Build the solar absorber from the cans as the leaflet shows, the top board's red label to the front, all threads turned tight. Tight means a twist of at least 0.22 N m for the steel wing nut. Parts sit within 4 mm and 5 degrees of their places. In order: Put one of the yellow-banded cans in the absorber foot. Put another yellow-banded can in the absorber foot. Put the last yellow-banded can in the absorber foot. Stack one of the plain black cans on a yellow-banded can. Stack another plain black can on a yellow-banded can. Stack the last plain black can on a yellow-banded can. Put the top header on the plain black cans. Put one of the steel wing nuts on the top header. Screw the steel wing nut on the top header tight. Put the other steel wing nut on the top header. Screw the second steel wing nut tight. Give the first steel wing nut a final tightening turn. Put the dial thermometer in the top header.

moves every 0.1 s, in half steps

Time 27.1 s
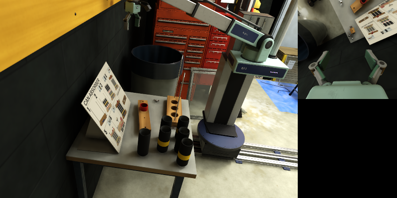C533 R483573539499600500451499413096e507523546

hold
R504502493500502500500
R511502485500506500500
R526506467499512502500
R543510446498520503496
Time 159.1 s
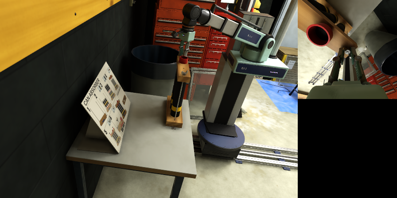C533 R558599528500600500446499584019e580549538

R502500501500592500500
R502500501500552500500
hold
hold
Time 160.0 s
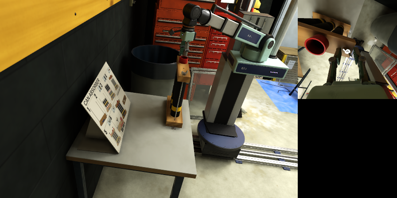C533 R559599528500600501474499597037e580549538

hold
hold
hold
R500482500
R496464500
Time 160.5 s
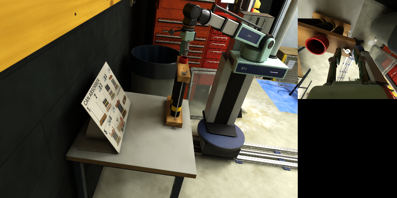C533 R559598528500600501475499597037e580548538

R474450492500502500500
R449452484500504500503
R414474478500508500500
R391500476500510500504
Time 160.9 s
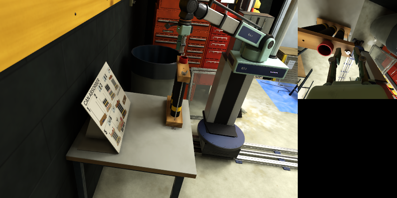C533 R550591525499600501477499597039e574542536

R380534488500510500500
R382560501500510500500
R387580515500510500500
R392590523500512500504
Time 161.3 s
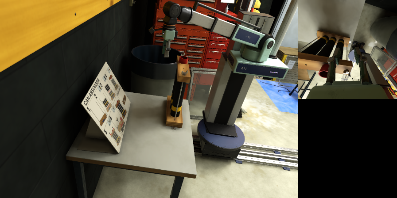C533 R533598525500600501482499598041e555548534

R392594527500512500500
R393596528499512502500
R393596528499512502500
R393598528499510502504
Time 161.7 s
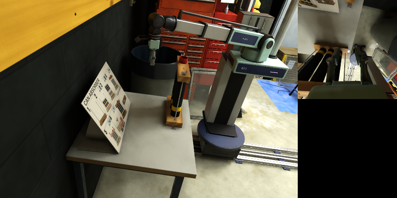C533 R515614529500600500489500599045e538561537

R393596528500510500500
R392596527502510501500
R393596528502512501500
R393596528501512503504
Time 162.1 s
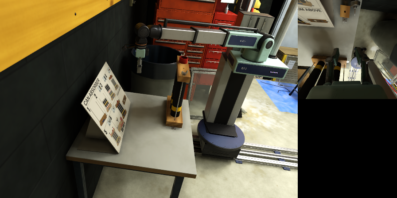C533 R495632534500600501496499600051e521575540

R393596528499512502500
R392596530499512502500
R393598528500510500500
R394596527500510500503
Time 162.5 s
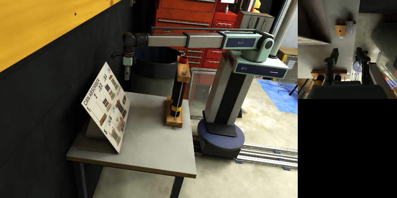C533 R478648538500600500502500600055e504589544

R402588526500510500500
R413576523499510502500
R434558517
R455540513
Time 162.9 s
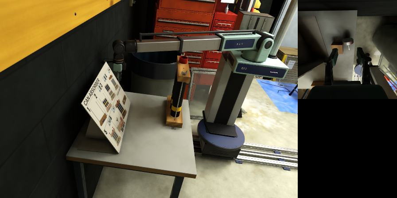C533 R465659541500600500507500600056e489601547

R475522507502502501500
hold
hold
R500500500
hold
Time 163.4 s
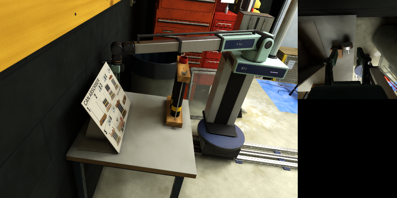C533 R462662542500600501508499600056e486603547

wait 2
R500506500
R500514500498500499500
R501528498
R501536498498502499500
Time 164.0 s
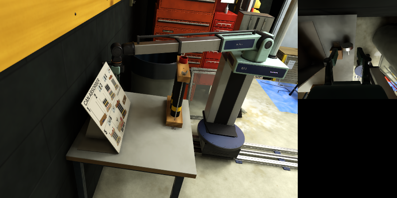C533 R462664542500600500508500600056e486605548

R501538498
R501536498
R500536500
R500534500
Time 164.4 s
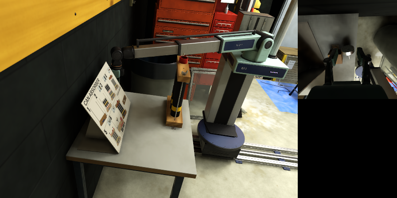C533 R462671542500600500509500600056e486610548

R500530500
R500524500
R500518500
R500514500
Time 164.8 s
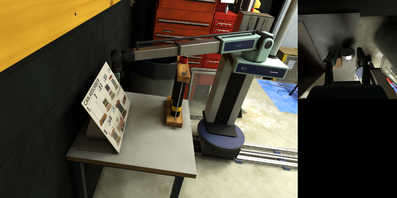C533 R462674542500600500509500600056e486614548

hold
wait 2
R500500500500500500460
R500502500500500500460
R500502500500500500460
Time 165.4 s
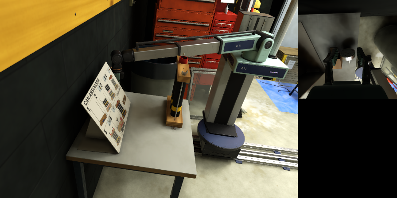C533 R462675542500600500509500600056e486615548

hold
R500500500500500500460
R500500500500500500490
R500500500500500500490
R500500500500500500490
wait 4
R500488500
R500472500
